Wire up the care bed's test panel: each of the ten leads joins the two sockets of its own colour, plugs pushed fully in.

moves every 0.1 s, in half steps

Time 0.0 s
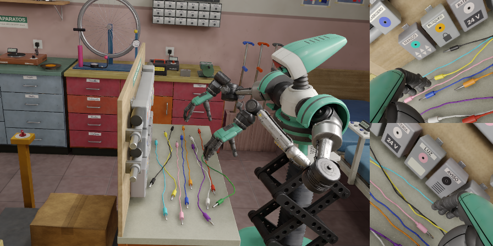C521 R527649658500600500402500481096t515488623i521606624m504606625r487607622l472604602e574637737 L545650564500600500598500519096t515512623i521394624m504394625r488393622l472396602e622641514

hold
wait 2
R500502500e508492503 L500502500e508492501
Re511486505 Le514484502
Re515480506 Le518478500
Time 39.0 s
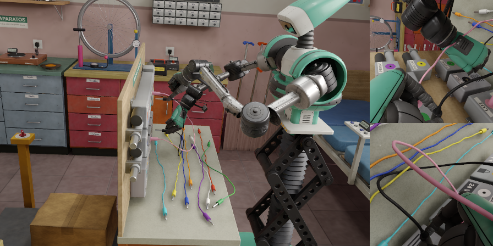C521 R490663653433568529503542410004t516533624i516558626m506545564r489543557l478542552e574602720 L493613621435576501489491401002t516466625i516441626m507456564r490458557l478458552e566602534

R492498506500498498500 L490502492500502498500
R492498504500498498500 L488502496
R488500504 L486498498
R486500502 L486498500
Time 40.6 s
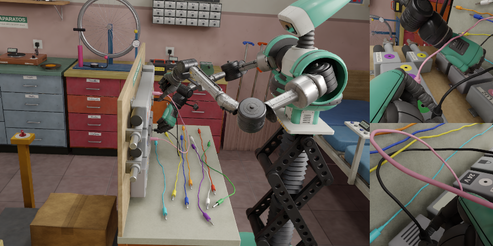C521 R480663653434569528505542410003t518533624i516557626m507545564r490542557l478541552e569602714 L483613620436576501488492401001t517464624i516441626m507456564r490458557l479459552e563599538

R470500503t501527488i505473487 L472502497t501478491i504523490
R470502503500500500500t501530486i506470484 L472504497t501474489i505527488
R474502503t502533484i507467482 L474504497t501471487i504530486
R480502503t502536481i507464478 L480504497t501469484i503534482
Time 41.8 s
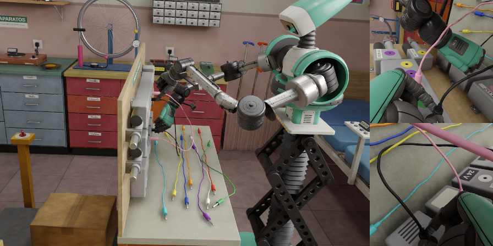C521 R477663653434570528506542409001t518535624i516557626m507545563r490543556l478541551e567602712 L480613620435576502488492401000t518462623i516441626m506455563r490457556l478458551e561598541

hold
Rt500535482i507464478
hold
Lt500466482i508539478
Rt500534483i507465480 Lt500468484i508537479
R484504506t500517494i503482493 L486506498t499484494i503519493
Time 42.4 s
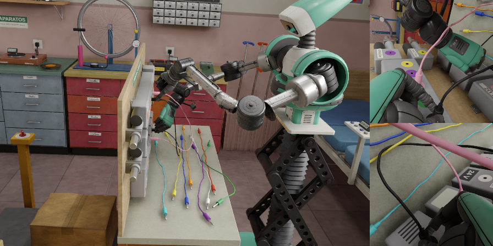C521 R477663653434570528506542409002t518534624i516557626m507545563r490543556l478541551e567602712 L480613620435576502488492401000t519462623i516441626m506455563r490457556l478458551e561598541

R490504506t500499500i501500500 L490506498t500500499i499500500
R494504506i500501500 L494506498t500501500i500499500
R498506506t499498500i499501500 L496506498t500501500i500499500
R514496502t499498500i499501499 L506500500t500502500i500499499
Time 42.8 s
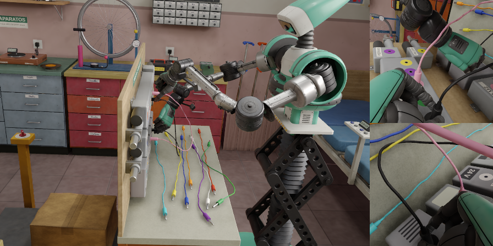C521 R476663654434569528506542409006t518532624i517560626m507545563r490543556l478541551e568602713 L479614619435576501488492401004t519465624i515437627m506455563r490457556l478458551e562599540

R534478499t500497500i499502499 L518490503t500503500i500498499
R550464495t498492500i498509499m500500502r500499504l501498502 L528480503t498510500i499492499m500500502r500500503l500501503
R558460494t498494500i498509499m500499507l501498505 L530476503t497509501m500503505r500502506
R560464494t498496500i499506500m500499505r501497504l501498505 L534480501500498500500i500496500m500501508r500501504l501503504
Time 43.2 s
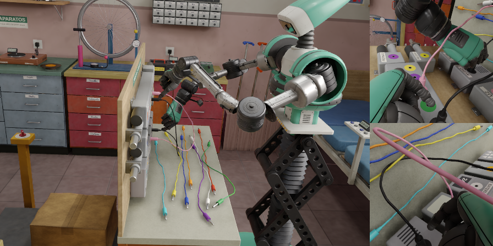C521 R487656653433569528505542410016t517526624i515569625m507544567r490542560l479539554e571600719 L485610620435576501489492401015t517474624i515430625m506457567r490458560l478460554e562599538

R562468494500502500500t498499500i500501500m500498505r500499505 L538486501500494500500m500500505r501503504l501501504
R576476498498508500500m500499504r500499505l500500502 L556496498500484500500m500499504r501502504l501501504
R594486503496514502500r500501503l500500502 L580508496500474500500t499500500i500502500
R606492505496516504500r500500502e547492543 L598514493502466502500m500500502r500500502l500500502
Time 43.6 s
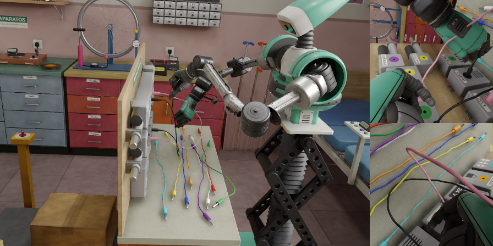C521 R504652653434569531499541409016t515525624i515569625m507542572r490541565l478539558e579599726 L498610619435576492502492400016t516475624i515431626m506456572r491461565l479461558e566601533

R608494507496518504500m500500502l501500502 L602518489502462502500m500500502r499499501
R596496513496520504500m500501502 L591524481502462502500m500500502r499499501l500500501
R580502518494524504500r500500501 L573534470500462502500m500500502
R561508524492526506500l500500501 L555544458500462502500r500500501
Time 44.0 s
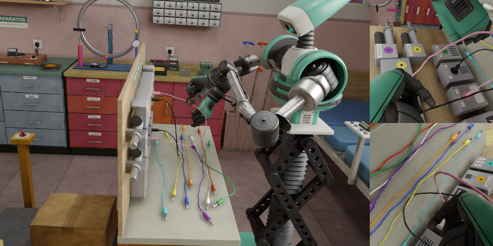C521 R523652656437568538483537408016t515525624i515569625m507543574r490540566l479539559e588598734 L516616613438575476529494404016t515475624i515432626m506456574r490460566l478461560e573607527

R547512531492528506500 L539552449500462502500
R533516537492532508500 L526558439500462502500
R521518543492534508500 L514566428498462500500e545514465
R513520544492534508500 L504570422498462500500e547510463
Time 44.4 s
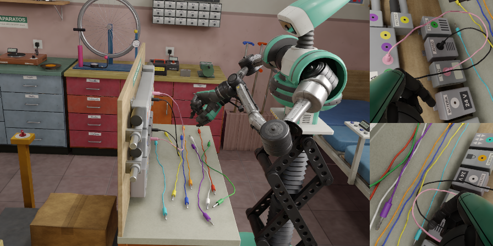C521 R529655664443567548461529413016t515525624i515569625m507543574r490540566l479539560e596597738 L521628599446574461554494416016t515475624i515432626m506456574r490460566l478461560e582611521

R507520548492536508500 L498572420500460502500e547510467
R507522550490536510500 L498574420500460502500
R507522550490536510500 L498572420500462502500
R505522548492536510500 L498572420498464502500
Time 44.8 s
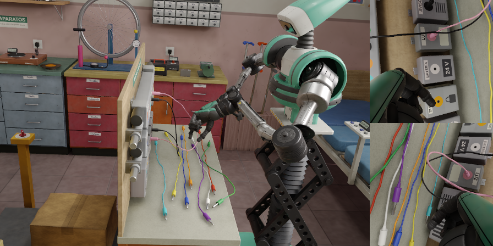C521 R531660675452567556438520424016t515525624i515569625m507543574r490540566l479539560e602597740 L520643582458574448575496434016t515475624i515432626m506456574r490460566l478461560e592613514

R503524548492536508500 L498572420498462502500
R493524546490536508500 L494570424500462502500
R479526545492536508500 L488570430500464504500
R457530539492534508500 L480568439500466504500
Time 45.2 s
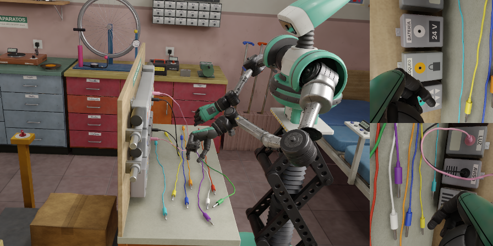C521 R529665685463569563420511441016t515525624i515569625m507543574r490540566l479539560e603598740 L519658566472573438590497456016t515475624i515432626m506456574r490460566l478461560e598616512

R439532534492534508500 L473564451500468502500
R423532528494532506500 L467556465500472502500
R415530522496528506500e457538463 L465548477500478502500
R413528517496524504500 L464540485500482502500
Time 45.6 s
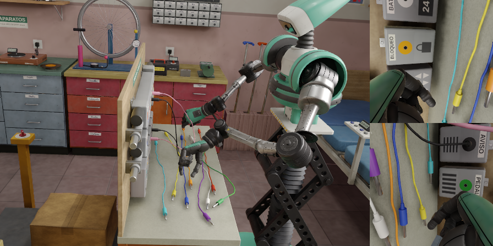C521 R513672691475570567409505460016t515525624i515569625m507543574r490540566l479539560e597606734 L513670559484573434597498474016t515475624i515432626m506456574r490460566l478461560e597620518

R412526513496522504500 L464536487500482502500e477512529
R412528511494520504500 L466536489500484504500
R412526511496520506500 L466536489500484502500
R426522512496518504500 L472532491502486502500
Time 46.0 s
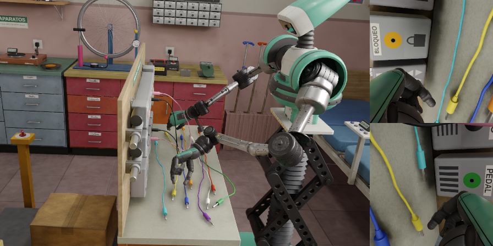C521 R496678694484572567403502475016t515525624i515569625m507543574r490540566l479539560e588613723 L506677557491573432599499486016t515475624i515432626m506456574r490460566l478461560e593623524

R444516508498514504500 L478522493502490502500
R468510505498508502500 L488512496500494502500
R488502500
R498498500
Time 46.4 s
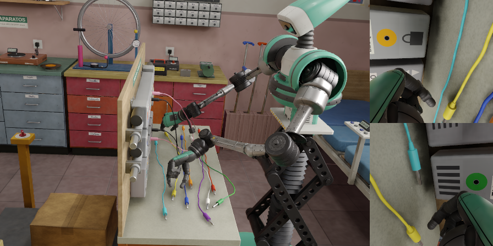C521 R490680695487573567402501480016t515525624i515569625m507543574r490540566l479539560e583616717 L504680556493573432600500490016t515475624i515432626m506456574r490460566l478461560e591624528

hold
hold
hold
hold
hold
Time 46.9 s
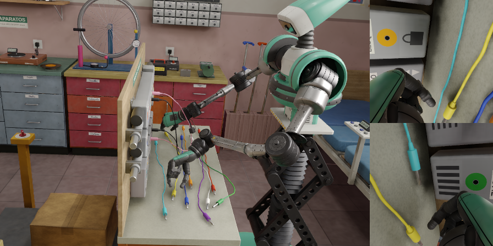C521 R490680695486573567402500480016t515525624i515569625m507543574r490540566l479539560e583616717 L504680556493573432599500490016t515475624i515432626m506456574r490460566l478461560e591624528

R498510500500494500500 L496510500
R496518498500488502500 L492522500
R496524498500488502500 L490526500
R496524500498490500500t500501500i500498500 L492526502500500498500t500497500i500504500
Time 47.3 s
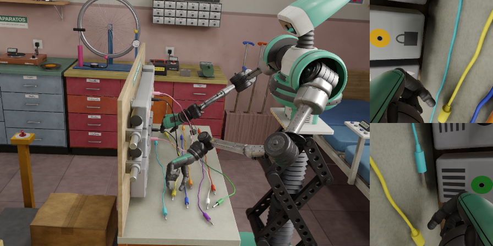C521 R489683694482573566403500474016t515525624i515569625m507543574r490540566l479539560e584616718 L502683556493573432600500490016t515475624i515432626m506456574r490460566l478461560e590625529

R498524500t500504500i500496500 L496524502t500495500i500506500
R500520500500498500500 L498520500i500506500
R500512498i500496500 L500512500t500496500i501506500
Rt500503500i500496500 Lt500496500i501506500
